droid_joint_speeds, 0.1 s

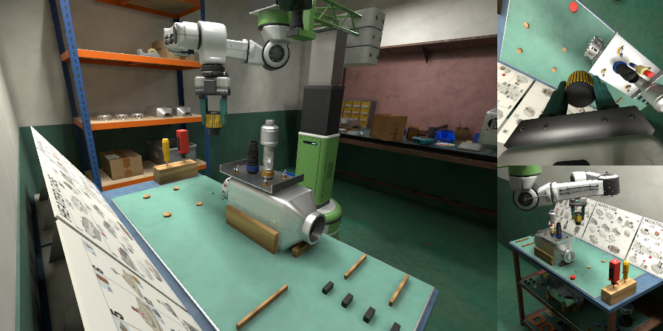R joints 37 95 -95 109 -87 83 -151, 726 128 318, 0 0 -100, -68 73 0, 47. Torso joints 508. Base. Camera 1141 735 407, -65 -70 -30, -74 67 2

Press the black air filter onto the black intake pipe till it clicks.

[-0.60, 0.05, 0.07, 0.07, 0.05, 0.05, 0.12, 0.60, 0.000, 0.000, 0.000, 0.00]
